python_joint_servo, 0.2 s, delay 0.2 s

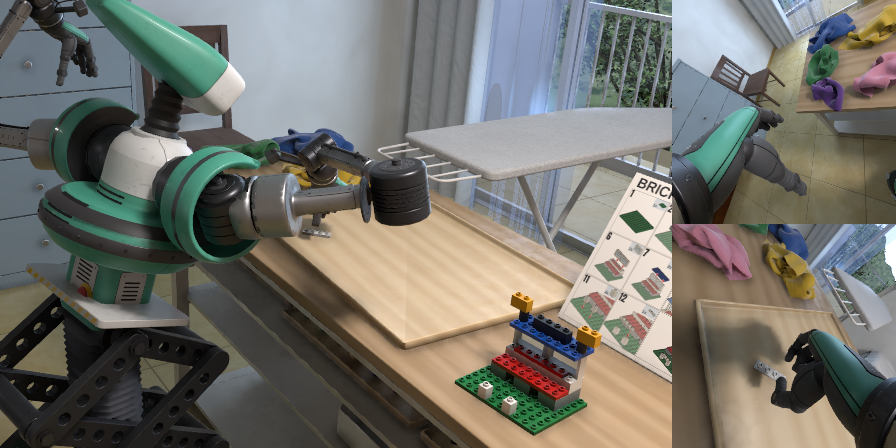R joints 128 54 -105 132 69 -59 55, 473 -66 36, 0 0 -100, 86 52 0, 15, tips 17 25 107, 17 68 108, 7 44 74, -10 40 66, -22 39 59. L joints 115 132 -32 122 111 -110 21, 196 471 289, -2 0 -100, -90 -43 2, 96, tips 15 12 123, 21 -106 124, 4 -106 125, -13 -107 122, -28 -104 102. Torso joints 111. Base. Camera -658 -1230 719, 66 65 -39, 72 -70 5
right.servo_j([2.235, 0.949, -1.841, 2.311, 1.208, -1.026, 0.959])
right.gripper.move(0.015)
right.move_thumb(0.017, 0.025, 0.107)
right.move_index(0.017, 0.068, 0.108)
right.move_middle(0.007, 0.044, 0.074)
right.move_ring(-0.010, 0.040, 0.066)
right.move_little(-0.022, 0.039, 0.059)
left.servo_j([2.003, 2.301, -0.550, 2.136, 1.937, -1.928, 0.372])
left.gripper.move(0.096)
left.move_thumb(0.015, 0.012, 0.123)
left.move_index(0.021, -0.106, 0.124)
left.move_middle(0.004, -0.106, 0.125)
left.move_ring(-0.013, -0.107, 0.122)
left.move_little(-0.028, -0.104, 0.102)
torso.move(0.111)
base.move(0.000, 0.000, 0.000)

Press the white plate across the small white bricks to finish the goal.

right.servo_j([2.209, 0.946, -1.850, 2.311, 1.175, -1.007, 0.969])
right.move_middle(0.007, 0.043, 0.073)
right.move_little(-0.021, 0.039, 0.060)
